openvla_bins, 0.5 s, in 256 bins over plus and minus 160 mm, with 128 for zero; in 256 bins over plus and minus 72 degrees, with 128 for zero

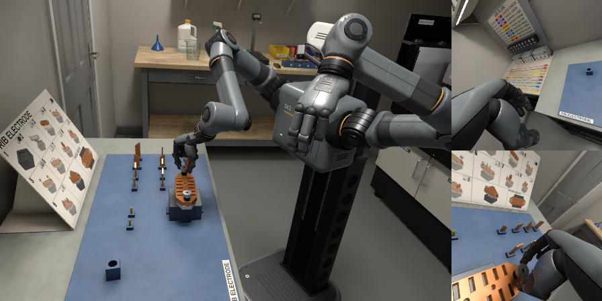R -126 48 1037, -9 89 45, -72 -37 59, 10, tips 16 27 123, 25 62 125, 6 45 64, -14 43 56. L 155 -16 669, -8 89 45, 51 -35 78, 35, tips 17 -21 124, 26 -72 125, 6 -72 124, -13 -40 67. Base. Camera 650, 9 -89 -45

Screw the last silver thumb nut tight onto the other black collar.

126 128 128 132 90 109 41 126 120 129 129 136 130 128 128 128 128 128 128 128 128 128 128 128 128 92 128 128 128 128 128 128 128 128 128 128 128 128 128 128 128
